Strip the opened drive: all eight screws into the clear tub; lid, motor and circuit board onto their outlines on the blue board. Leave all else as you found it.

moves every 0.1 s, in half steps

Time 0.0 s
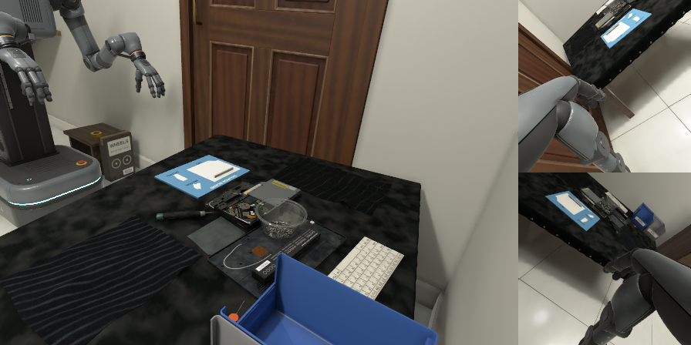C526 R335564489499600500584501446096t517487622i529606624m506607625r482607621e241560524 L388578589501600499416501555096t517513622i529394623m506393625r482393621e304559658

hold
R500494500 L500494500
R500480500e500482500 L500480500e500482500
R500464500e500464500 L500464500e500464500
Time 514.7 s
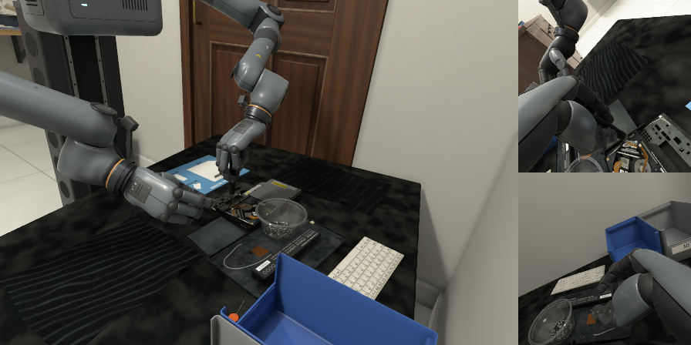C526 R483580375572550548556500417008t517529623i525564625m506544575r487540567e368505351 L493585415501600496573502568008t518466623i524442624m506442624r486457556e511501514

L501498501496600504500t504464482
L506498503497610506500
L506498500499616504500
L506498497497618503500e483496383
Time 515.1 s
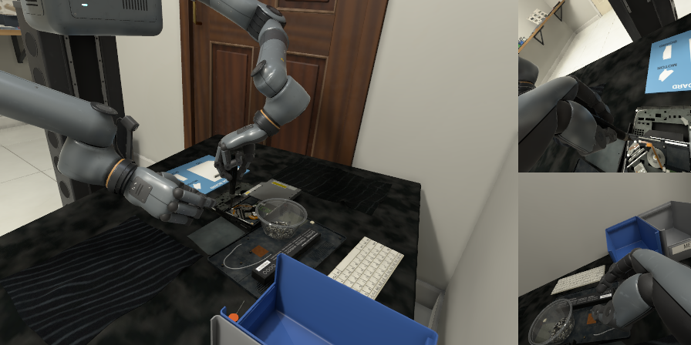C526 R484580375572550548556500417008t517529623i525564625m506544575r487540567e368505351 L494585416496600495600505507007t518466623i524442624m506442624r486457556e510503494

L503500497497618503500e478486386
L503498497499618501500e474480396
L501498496499618499500
L500500494499616499500e473484434
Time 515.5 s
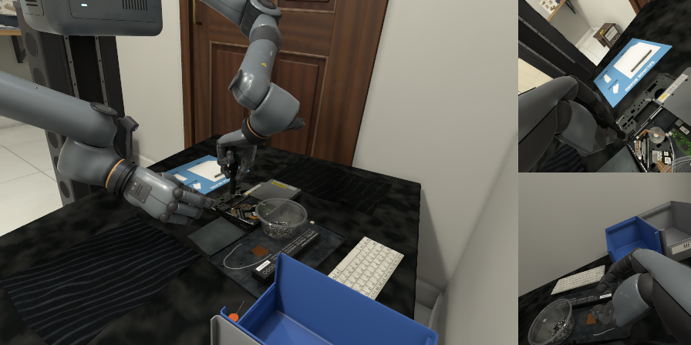C526 R483580375572550548556500417008t517529623i525564625m506544575r487540567e368505351 L495585416492600499569505428007t518466623i524442624m506442624r486457556e505500473

L496502496499596499500
L497502497499562499500
R501500501 L499504501499534499500t503465482m500519489
L501504501
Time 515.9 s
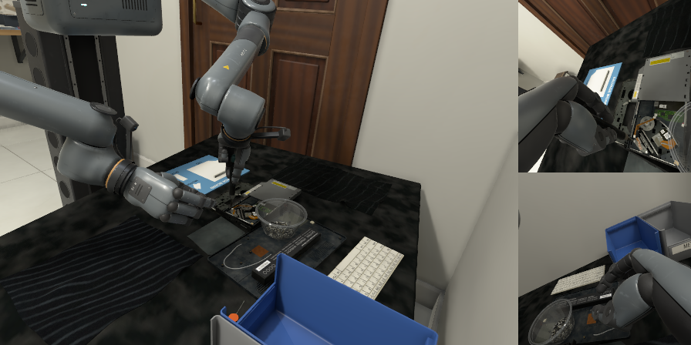C526 R484580375572550548556500417008t517529623i525564625m506544575r487540567e368505351 L495586416493600503514504401008t518466623i524442624m506442624r486457556e503498467

L500504500
L497502497
hold
hold
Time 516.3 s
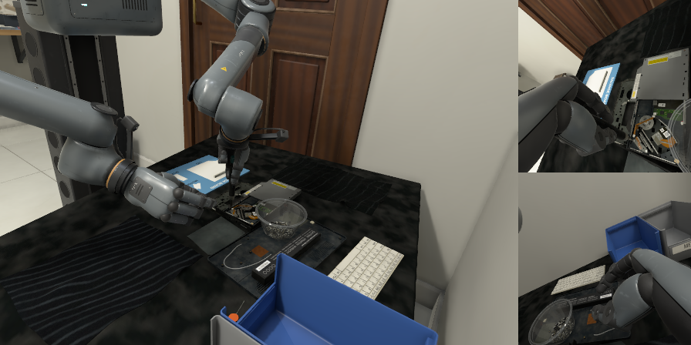C526 R484580375572550548556500417008t517529623i525564625m506544575r487540567e368505351 L495586415493600503513504401008t517466623i524442624m506442624r486457556e502499467

hold
hold
hold
hold
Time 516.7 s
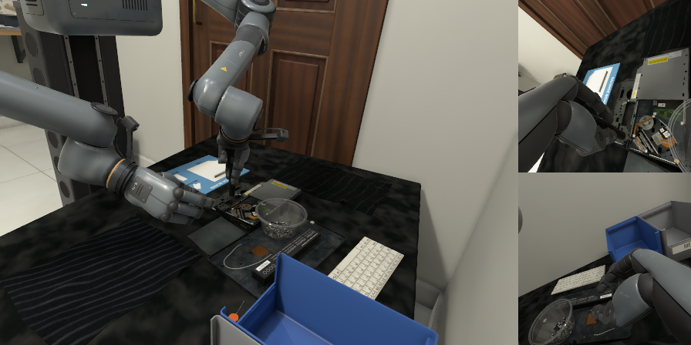C526 R484580375572550548556500417008t517529623i525564625m506544575r487540567e368505351 L495586415493600503513504401008t517466623i524442624m506442624r486457556e502499467

hold
hold
L501496501
L501494501
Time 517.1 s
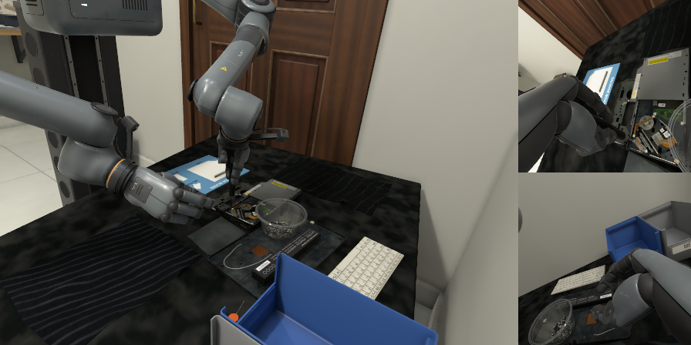C526 R484580375572550548556500417008t517529623i525564625m506544575r487540567e368505351 L495586415493600503513504401008t517466623i524442624m506442624r486457556e502498467

L500498500
L500504500
hold
hold
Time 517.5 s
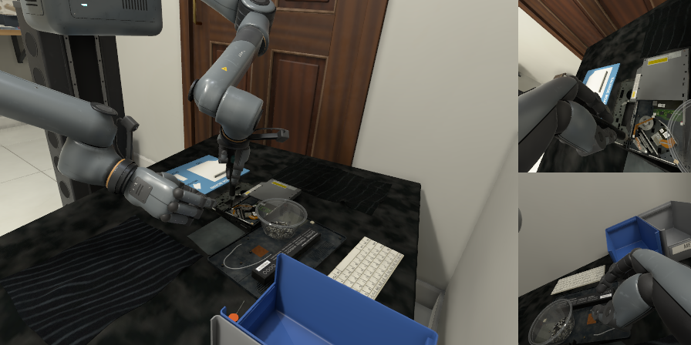C526 R484580375572550548556500417008t517529623i525564625m506544575r487540567e368505351 L495586416493600503513504401008t517466623i524442624m506442624r486457556e502499467

hold
L499502501500480500500
L499504501501456499500
L500504503501426499500e510508527
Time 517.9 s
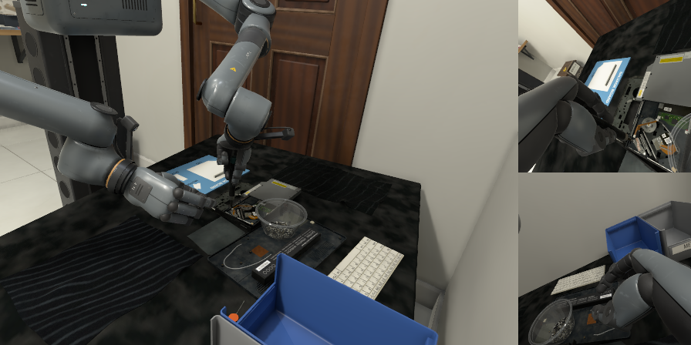C526 R484580375572550548556500417008t517529623i525564625m506544575r487540567e368505351 L495587416493600501535504407008t517466623i524442624m506442624r486457556e502500468

L500502506499400499500
L500500506500390500500
L499500504500386500500e530508586
L496502504500384500500
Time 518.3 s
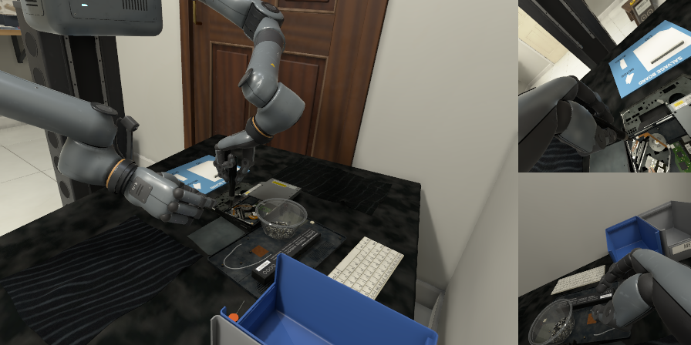C526 R484580375572550548556500417008t517529623i525564625m506544575r487540567e368505351 L494587416496600496593503463008t517466623i524442624m506442624r486457556e508502482

L496500504500386500500e524502610
L494500503499386499500
L493500499499388499500
L491500497499396499500e502488592
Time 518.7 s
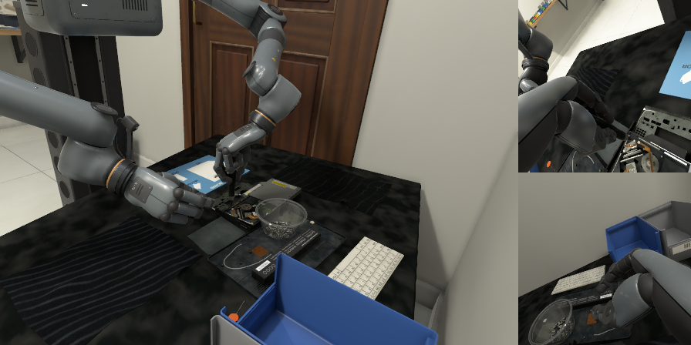C526 R484580375572550548556500417008t517529623i525564625m506544575r487540567e368505351 L493586416501600494589502546008t517466623i524442624m506442624r486457556e512502505

L491500497499408499500e496492575
L494502497497414500500t503465483e479520572
L499500499497418500500e462546570
L503500500499418499500
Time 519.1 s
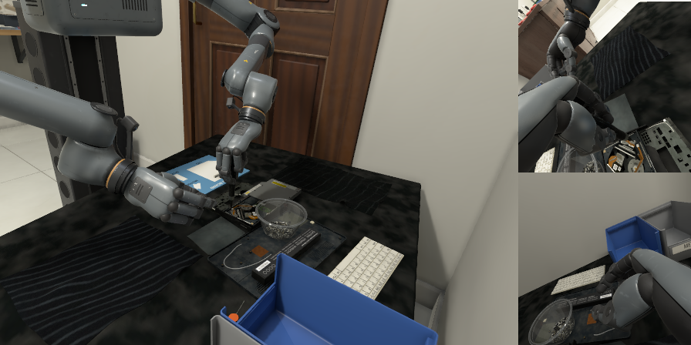C526 R484580375572550548556500417008t517529623i525564625m506544575r487540567e368505351 L493586415504600496544502590008t517466623i524442624m506441624r486457556e508505521

L504502501499416499500
L503502500497412497500e401602543
L500502500499400496500
L500502500501390496500
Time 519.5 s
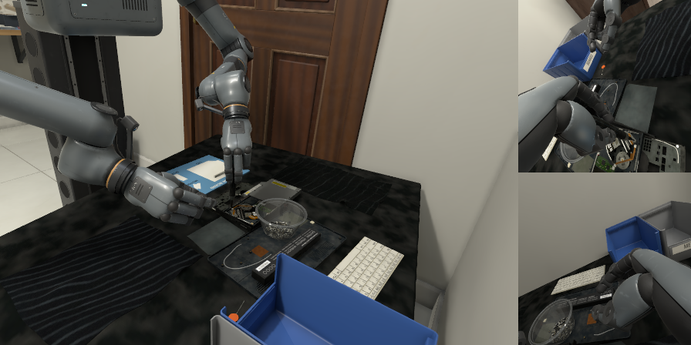C526 R484580375572550548556500417008t517529623i525564625m506544575r487540567e368505351 L493585415506600499475503597008t516466623i524442624m506441624r486457556e488525529

L500502497501384496500
L499502496501382496500
L499502496501384496500e395556413
L497502497501384496500e428534399
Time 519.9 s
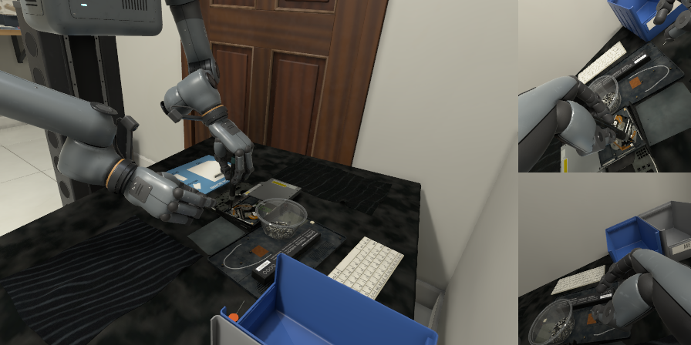C526 R484580375572550548556500417008t517529623i525564625m506544575r487540567e368505351 L494585414504600504410502543008t516466623i524442624m506441624r486457556e462542517

R500500500 L500502497501384496500e454516390
L500500497503394497500
L501494499503418497500
L499488499
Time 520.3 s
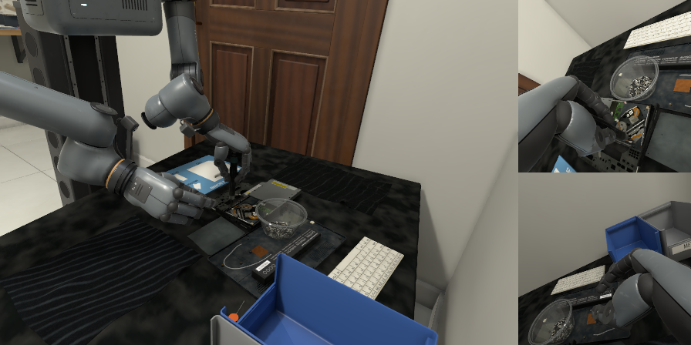C526 R484580375572550548556500417008t517529623i525564625m506544575r487540567e368505351 L494584414501600506403503477008t516466623i524442624m506441624r486457556e453544495

L497490500503534500500e522502532
L497494503503592503500e552500593
L497498506501614504500
L499496504500618506500e576472611
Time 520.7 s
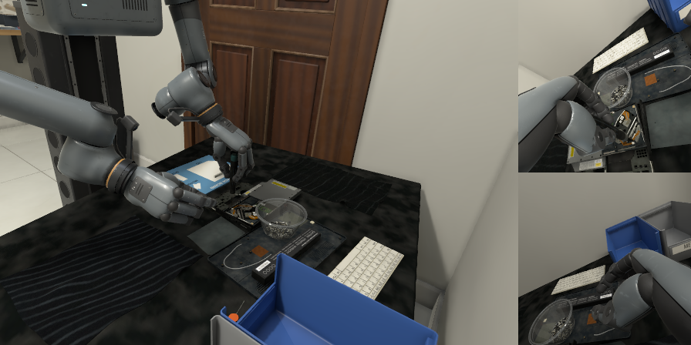C526 R484580375572550548556500417008t517529623i525564625m506544575r487540567e368505351 L494583415504600506409501540008t516466623i524442624m506441624r486457556e461543509

L499496501497618506500
L500496500497618506500e598438583
L501498501497616506500
L506498503496614504500
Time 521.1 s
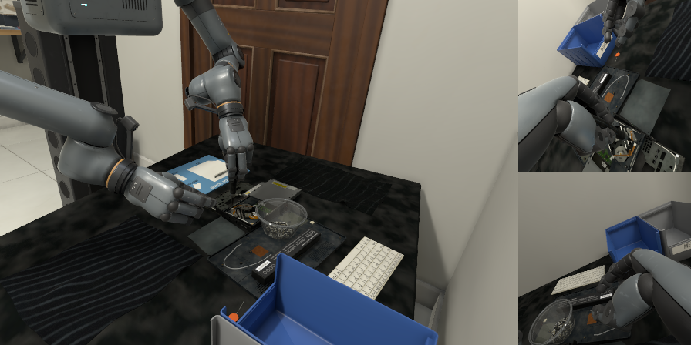C526 R484580375572550548556500417008t517529623i525564625m506544575r487540567e368505351 L493584415505600502462500593008t516466623i524442624m506441624r486457556e482531527

L509496503496602504500e616396510
L509496503496592504500
L504496499497586506500
L494494494497588506500
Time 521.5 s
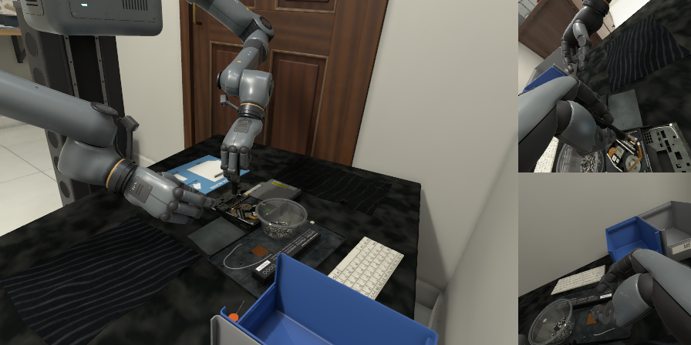C526 R484580375572550548556500417008t517529623i525564625m506544575r487540567e368505351 L494584416503600497540501592008t516466623i524442624m506441624r486457556e504510525

L490494493496590504500
L491496497496592504500
L496498501497592506500
L503498503497602506500
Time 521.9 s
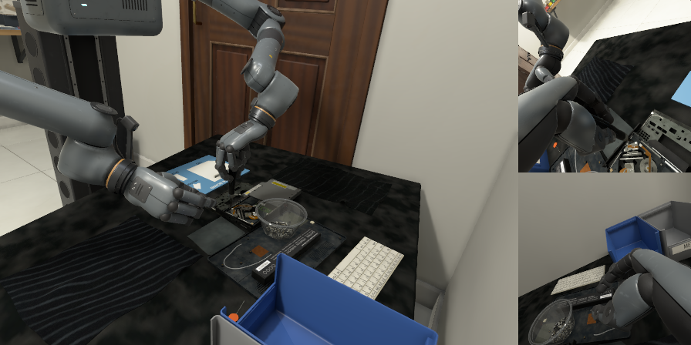C526 R484580375572550548556500417008t517529623i525564625m506544575r487540567e368505351 L493585416498600495589504545008t516466623i524442624m506441624r486457556e511502510

L507500501496612504500
L507498499497616503500
L504498499497618503500
L503498497497618503500e476490387
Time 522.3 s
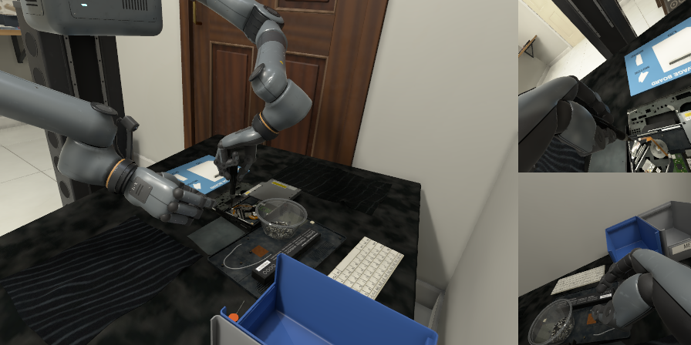C526 R484580375572550548556500417008t517529623i525564625m506544575r487540567e368505351 L495585416493600496596505473008t516466623i524442624m506441624r486457556e509504488

L503500497499618501500
L500498497499618499500
L497500497499618499500e477482438
L497502497499594499500
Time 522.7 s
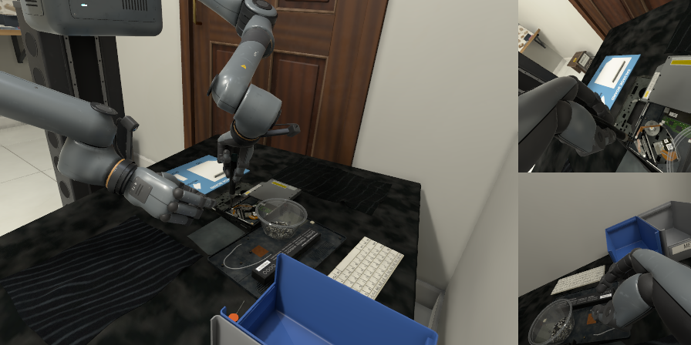C526 R484580375572550548556500417008t517529623i525564625m506544575r487540567e368505351 L495585416492600502532504405008t516466623i524442624m506441624r486457556e503501470

L497504497499558499500
R501500501 L500504500497528497500
L499504501
R500500500 L499502499
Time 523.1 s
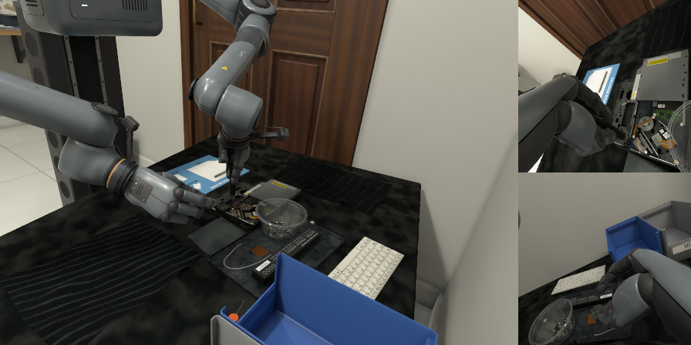C526 R484580375572550548556500417008t517529623i525564625m506544575r487540567e368505351 L495586416494600502513503401008t516466623i524442624m506441624r486457556e503500468

hold
hold
L500500500
hold
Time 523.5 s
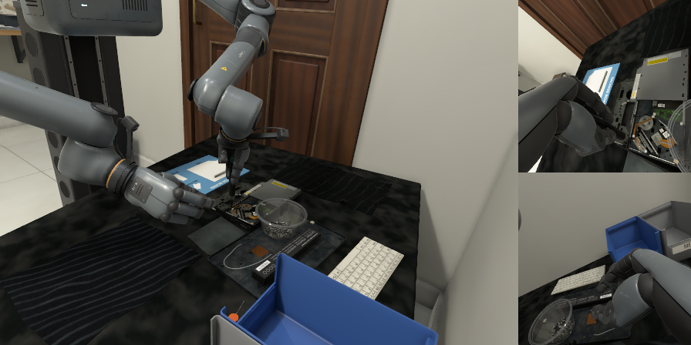C526 R484580375572550548556500417008t517529623i525564625m506544575r487540567e368505351 L495586415494600502514503401008t516466623i524442624m506441624r486457556e502500468

hold
hold
hold
hold
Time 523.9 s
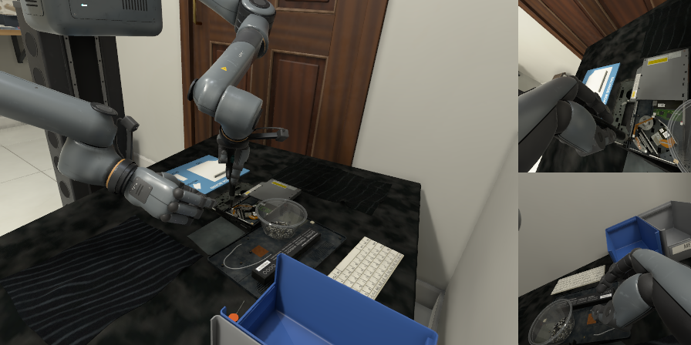C526 R484580375572550548556500417008t517529623i525564625m506544575r487540567e368505351 L495586415494600502514503401008t516466623i524442624m506441624r486457556e502500468

hold
hold
L500496503
L500494503
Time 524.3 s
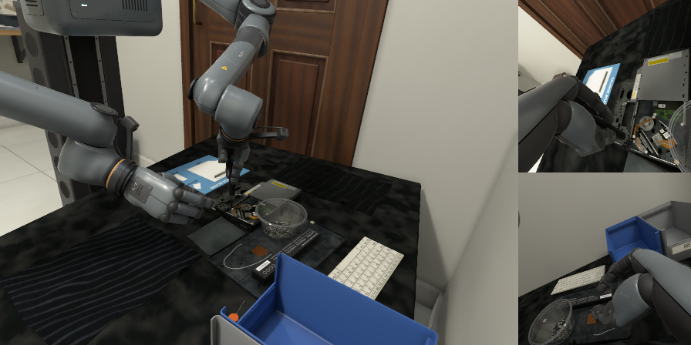C526 R484580375572550548556500417008t517529623i525564625m506544575r487540567e368505351 L495586416494600502514503401008t516466623i524442624m506441624r486457556e503500468

L499498501
L500504500
L500504500
hold
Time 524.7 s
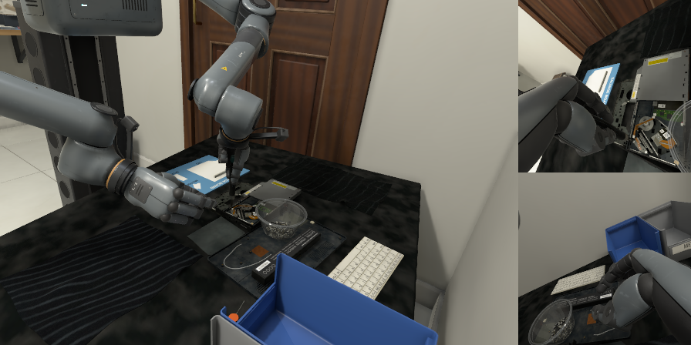C526 R484580375572550548556500417008t517529623i525564625m506544575r487540567e368505351 L495586416494600502514503401008t516466623i524442624m506441624r486457556e502500468

hold
L500502500501482501500
L500504500503458500500
L500504503501426499500
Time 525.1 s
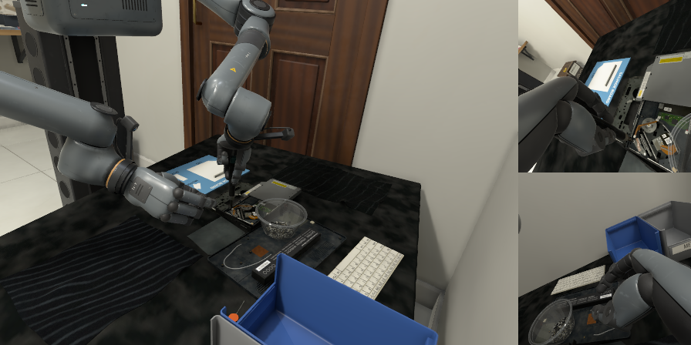C526 R484580375572550548556500417008t517529623i525564625m506544575r487540567e368505351 L495586416493600502535504406008t516466623i524442624m506441624r486457556e502501469

L500502506500400500500e520510548
L500502506500388500500
L499502504500386500500
L496500504500386500500e526510602
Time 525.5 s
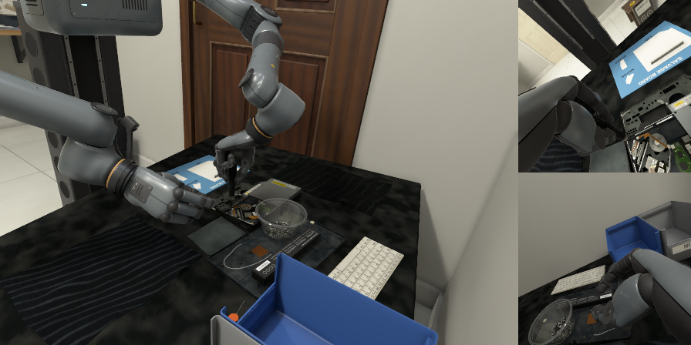C526 R484580375572550548556500417008t517529623i525564625m506544575r487540567e368505351 L494587416494600497588503453008t516466623i524442624m506441624r486457556e507504483

L496500504500386500500
L494500503500386500500
L493500501499388499500e505500612
L493500499499394499500
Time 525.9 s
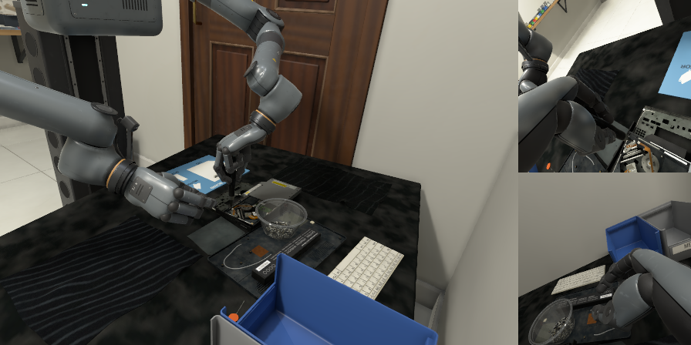C526 R484580375572550548556500417008t517529623i525564625m506544575r487540567e368505351 L493586416500600494589502545008t516466623i524442624m506441624r486457556e510505506

L491500497499398499500e488504586
L494502497499406499500e470528579
L497500497497412500500e453550571
L501500499497414500500
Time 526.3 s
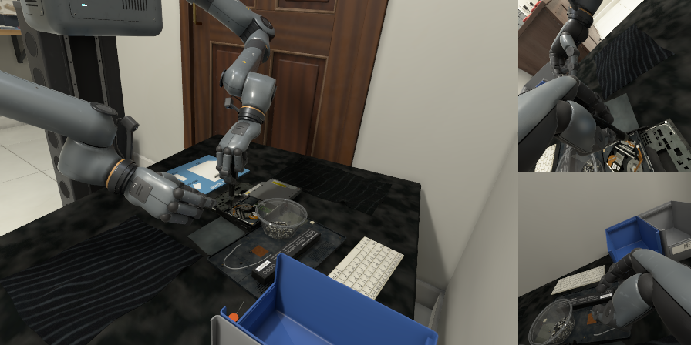C526 R484580375572550548556500417008t517529623i525564625m506544575r487540567e368505351 L493586415503600495547503588008t516466623i524442624m506441624r486457556e504510523

L504502501499412499500e411586550
L501502501500406497500
L500502500500394494500
L499502499500386494500
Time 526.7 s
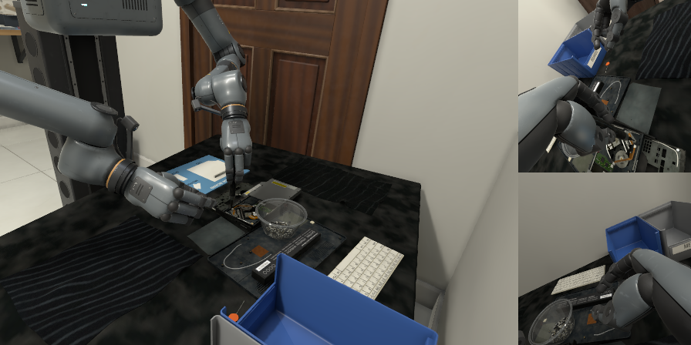C526 R484580375572550548556500417008t517529623i525564625m506544575r487540567e368505351 L493585415506600499468503595008t516466623i524442624m506441624r486457556e482530529

L497502497501384496500
L499502496501386496500
L499502496501386496500e411540405
L499502496503386497500e465518398
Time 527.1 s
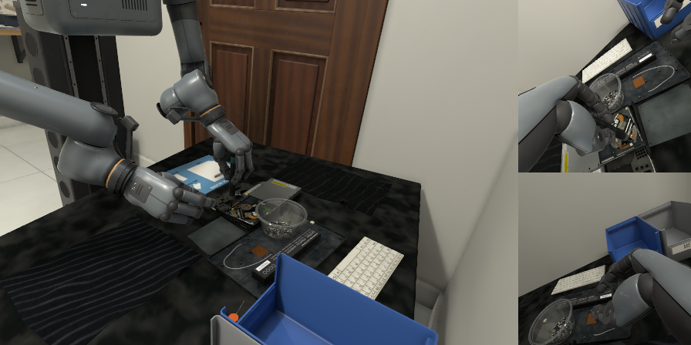C526 R484580375572550548556500417008t517529623i525564625m506544575r487540567e368505351 L493585414504600504407503537008t516466623i524442624m506441624r486457556e456544514

R500500500 L501502496503384497500e486506391
L503498497503400497500
L501490499503428497500t505465483i499519491m500520488
L500488500503484497500
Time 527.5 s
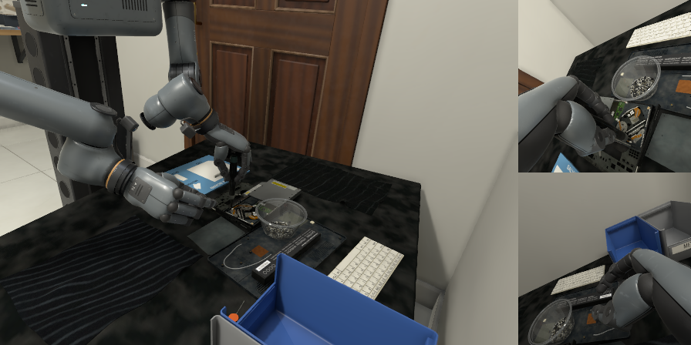C526 R483580375572550548556500417008t517529623i525564625m506544575r487540567e368505351 L494584414502600507403503476008t516466623i524442624m506441624r486457556e452544494

L497490503501554501500e529502556
L494496506500600503500e545500606
L497498506500616503500
R501500501 L497498503499618504500
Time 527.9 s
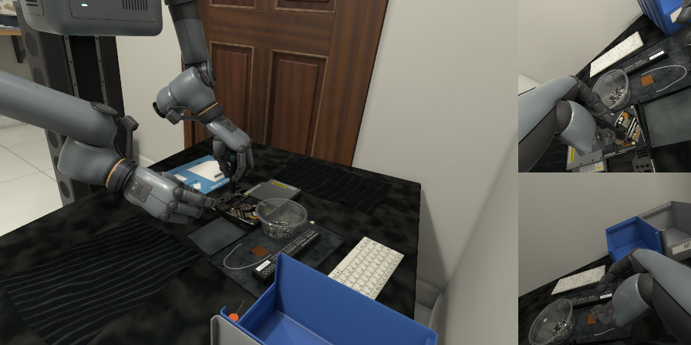C526 R484580375572550548556500417008t517529623i525564625m506544575r487540567e368505351 L494583415505600506407503536008t516466623i524442624m506441624r486457556e460544511

R500500500 L499496499499618504500
L500496500499618504500e605436581
L504496504496616504500
L506498506496612504500
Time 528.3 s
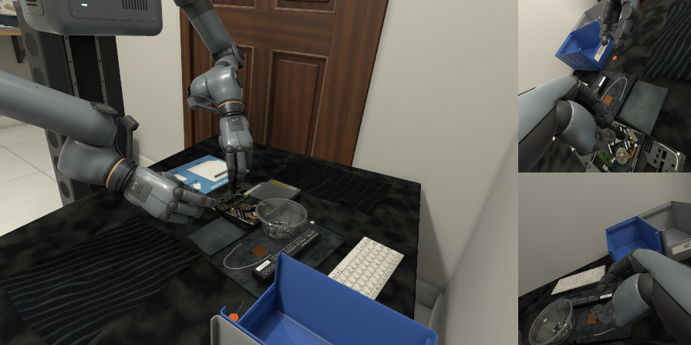C526 R484580375572550548556500417008t517529623i525564625m506544575r487540567e368505351 L494584415506600500478501597008t516466623i524442624m506441624r486457556e481531528

L506498503496600504500
L507494499496592504500
L501494496497588503500
L494494494499586504500
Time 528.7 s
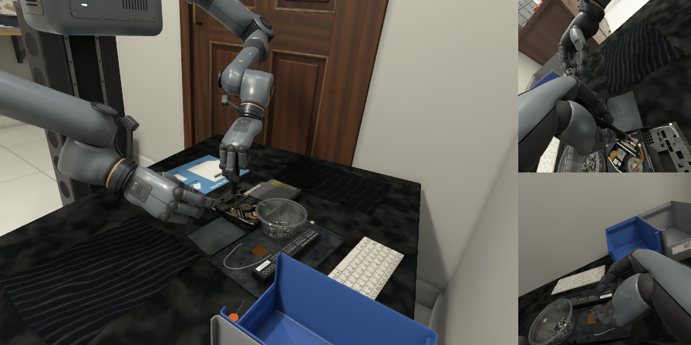C526 R484580375572550548556500417008t517529623i525564625m506544575r487540567e368505351 L494584415503600496545502589008t516466623i524442624m506441624r486457556e504510525

L491496497499588504500
L496496499497592503500
L499496501499594504500
L503498503499602504500
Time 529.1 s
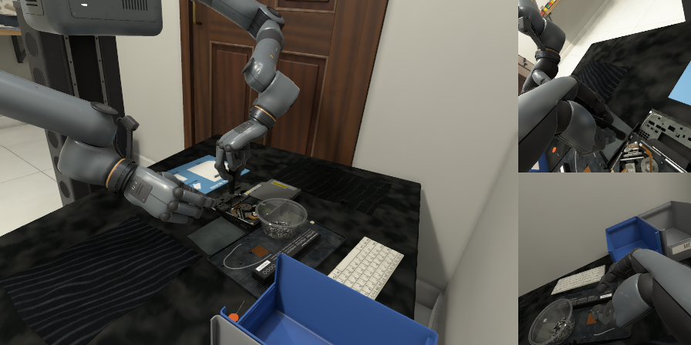C526 R484580375572550548556500417008t517529623i525564625m506544575r487540567e368505351 L493584416499600495591504541008t516466623i524442624m506441624r486457556e511503510

L507500501497612506500
L507498499499616504500
L503498497497618503500e483490380
L503498497499618501500e481476386
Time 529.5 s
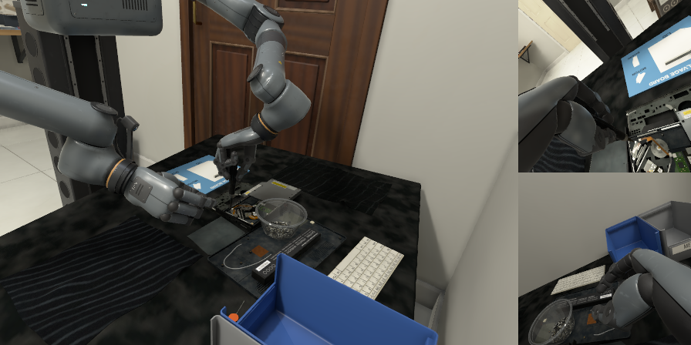C526 R484580375572550548556500417008t517529623i525564625m506544575r487540567e368505351 L495585416492600497590506458008t516466623i524442624m506441624r486457556e508503487

L503498497499618501500
L501498496499618499500e472484420
L499500496499612499500
R500500500 L499502496499586499500
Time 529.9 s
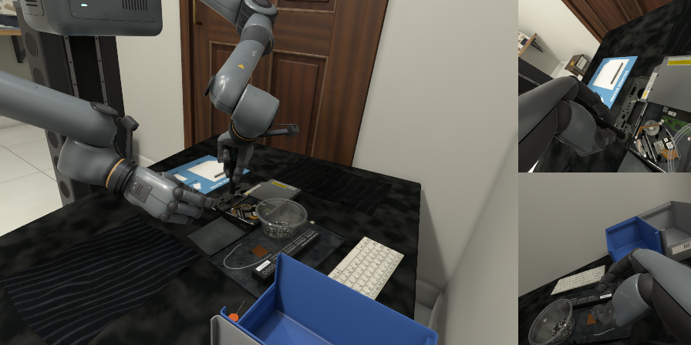C526 R484580375572550548556500417008t517529623i525564625m506544575r487540567e368505351 L495585416492600502529505405008t516466623i524442624m506441624r486457556e503500469

R501500501 L499504499499552499500
L499504501500526497500
L499504501
R499500499 L499502499
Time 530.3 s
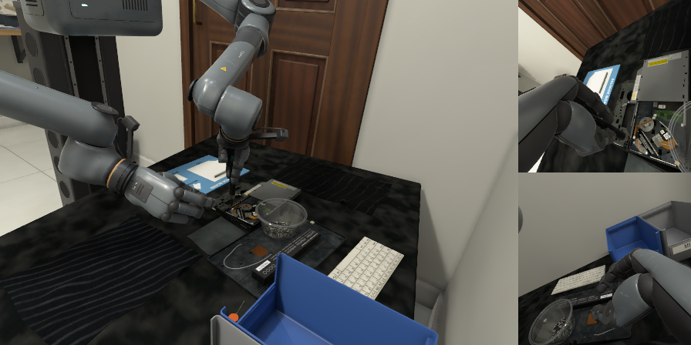C526 R484580375572550548556500417008t517529623i525564625m506544575r487540567e368505351 L495586416494600503513504401008t516466623i524442624m506441624r486457556e502499467

hold
hold
L500500500
hold
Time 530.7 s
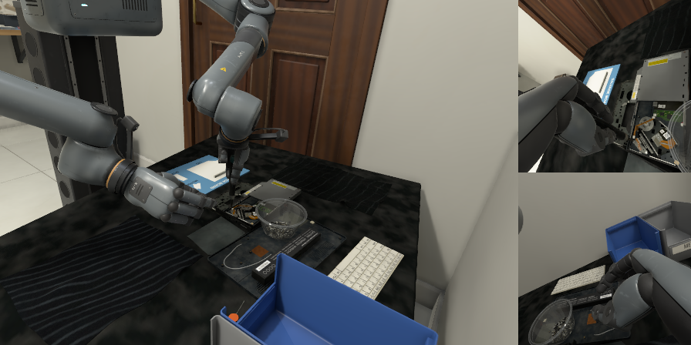C526 R484580375572550548556500417008t517529623i525564625m506544575r487540567e368505351 L495586416494600503513504401008t516466623i524443624m506441624r486457556e502500467

hold
L500496500
L499494499
L500498500
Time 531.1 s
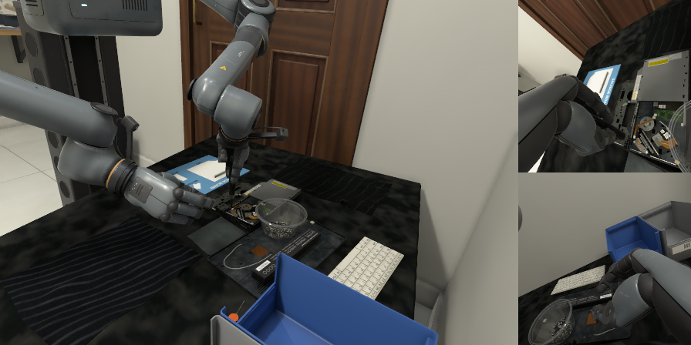C526 R484580375572550548556500417008t517529623i525564625m506544575r487540567e368505351 L495585415494600503513504401008t516466623i524442624m506441624r486457556e502499467

L500504500
Lt506465483
hold
hold
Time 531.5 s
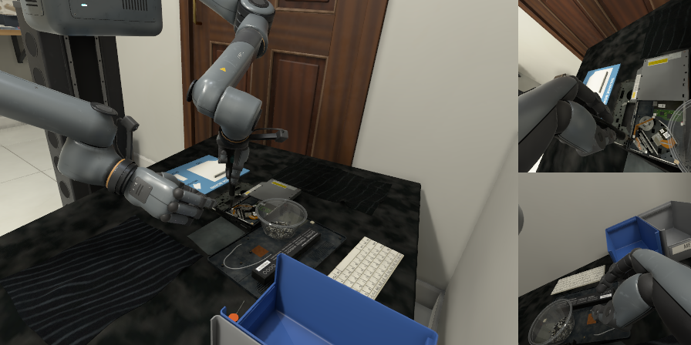C526 R484580375572550548556500417008t517529623i525564625m506544575r487540567e368505351 L495586415494600503513504401008t517466623i524442624m506441624r486457556e502500467

L500502500
L500504500
L500504500
hold
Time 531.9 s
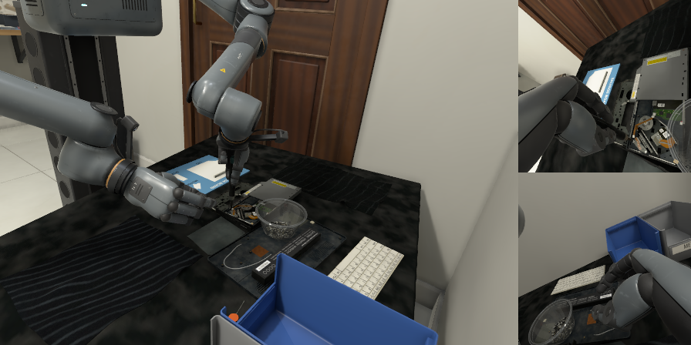C526 R484580375572550548556500417008t517529623i525564625m506544575r487540567e368505351 L495586415494600503513504401008t517466623i524442624m506441624r486457556e502500467

hold
hold
L500502503499480501500e504498504
L500502503500456500500
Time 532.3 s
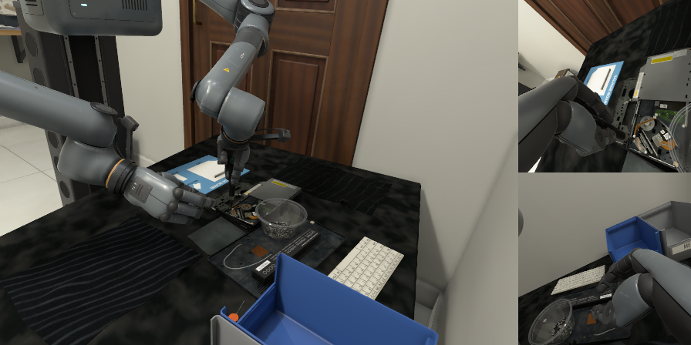C526 R484580375572550548556500417008t517529623i525564625m506544575r487540567e368505351 L495587416493600502523504403008t517466623i524442624m506441624r486457556e502500467

L501502504500426500500
L500502506500402500500
L500500506500390500500e529510570
L497500506500386500500
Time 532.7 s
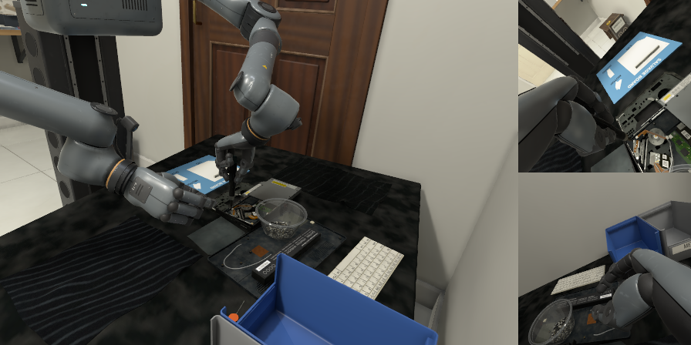C526 R484580375572550548556500417008t517529623i525564625m506544575r487540567e368505351 L495587416494600497582503443008t517466623i524442624m506441624r486457556e506502477

L496500504500384500500
L494500503500384500500e522506612
L494500500500384500500
L493500499500386500500
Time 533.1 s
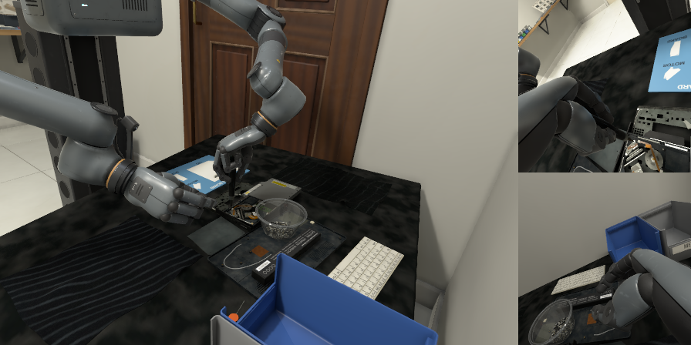C526 R484580375572550548556500417008t517529623i525564625m506544575r487540567e368505351 L494586416499600494597503526008t517466623i524442624m506441624r486457556e511503500

L493500499499394499500
L491500497499402499500
L494500497497410500500e477520575
L499500499497414500500
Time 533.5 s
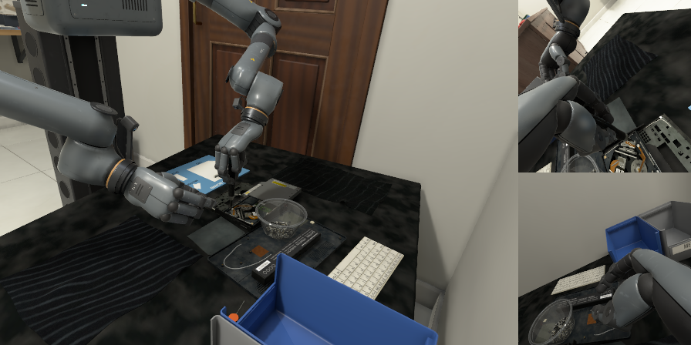C526 R484580375572550548556500417008t517529623i525564625m506544575r487540567e368505351 L493586416503600495556503583007t517466623i524442624m506441624r486457556e509504518

L501500499499416499500e438568563
L503500500499416499500
L504502501499408499500
L501502499499398496500
